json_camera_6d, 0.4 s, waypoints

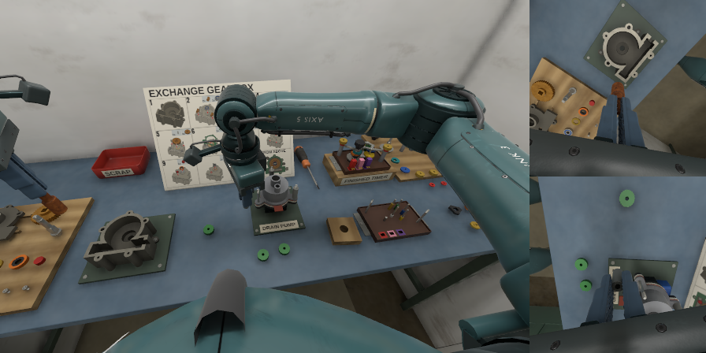R -44 48 463, -1 72 69, -42 -63 65, 13. L -378 19 339, 0 71 71, 55 59 -59, 5. Base. Head -9 45. Camera 1353, 0 -71 -70
{"right": {"position": [-0.044, 0.048, 0.463], "rotation": [-0.909, 0.286, -0.305, -0.418, -0.631, 0.654], "gripper": 0.013}, "left": {"position": [-0.378, 0.019, 0.339], "rotation": [0.835, -0.390, 0.388, 0.550, 0.592, -0.590], "gripper": 0.005}, "base": [0.000, 0.000, 0.000], "head": [-0.149, 0.780]}

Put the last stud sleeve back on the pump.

{"right": {"position": [-0.016, 0.006, 0.484], "rotation": [-0.830, 0.386, -0.402, -0.558, -0.575, 0.599], "gripper": 0.000}, "left": {"position": [-0.378, 0.019, 0.339], "rotation": [0.835, -0.389, 0.388, 0.550, 0.592, -0.590], "gripper": 0.000}, "base": [0.000, 0.000, 0.000], "head": [-0.149, 0.780]}
